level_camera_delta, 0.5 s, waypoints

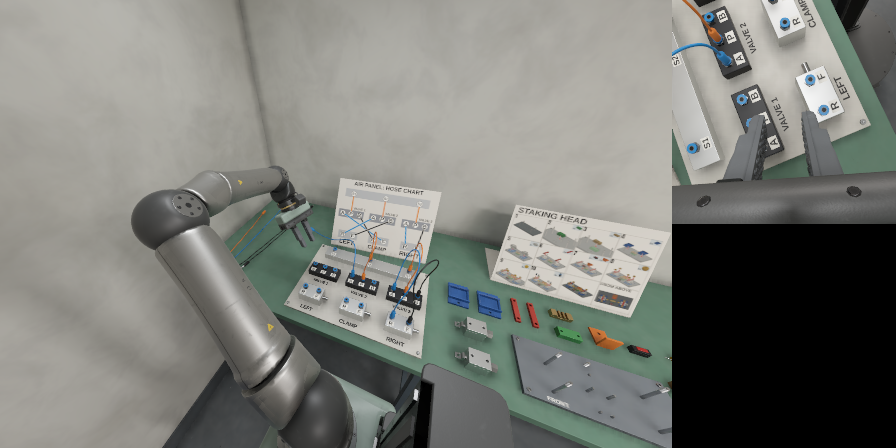R -96 514 547, 39 86 -32, -65 1 -76, 27. Base. Head -67 39. Camera 730, 0 63 78, 100 0 0

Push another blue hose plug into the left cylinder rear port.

R454508586537551529504
